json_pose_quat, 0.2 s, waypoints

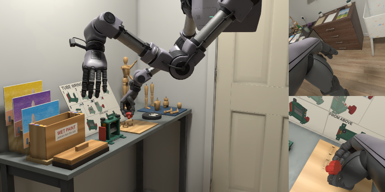R 262 -580 83, -5 43 -90, 64 -68 -36, 32, tips 15 22 124, 22 69 125, 5 70 126, -12 42 57, -28 39 51. L 597 197 373, 12 -2 -99, -13 -99 0, 96, tips 15 12 123, 26 -105 124, 5 -106 125, -16 -106 122, -40 -102 103. Base. Camera 760 1426 601, -28 -94 -20, -96 28 0
{"right": {"position": [0.262, -0.580, 0.083], "rotation": [0.213, -0.915, -0.337, -0.052], "gripper": 0.032, "thumb": [0.015, 0.022, 0.124], "index": [0.022, 0.069, 0.125], "middle": [0.005, 0.070, 0.126], "ring": [-0.012, 0.042, 0.057], "little": [-0.028, 0.039, 0.051]}, "left": {"position": [0.597, 0.197, 0.373], "rotation": [0.005, 0.996, -0.065, 0.059], "gripper": 0.096, "thumb": [0.015, 0.012, 0.123], "index": [0.026, -0.105, 0.124], "middle": [0.005, -0.106, 0.125], "ring": [-0.016, -0.106, 0.122], "little": [-0.040, -0.102, 0.103]}, "base": [0.000, 0.000, 0.000]}

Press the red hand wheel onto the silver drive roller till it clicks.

{"right": {"position": [0.300, -0.524, 0.068], "rotation": [0.273, -0.874, -0.311, -0.255], "gripper": 0.018, "thumb": [0.017, 0.043, 0.119], "index": [0.022, 0.059, 0.123], "middle": [0.005, 0.058, 0.121], "ring": [-0.012, 0.043, 0.056], "little": [-0.027, 0.040, 0.051]}, "left": {"position": [0.597, 0.198, 0.373]}}
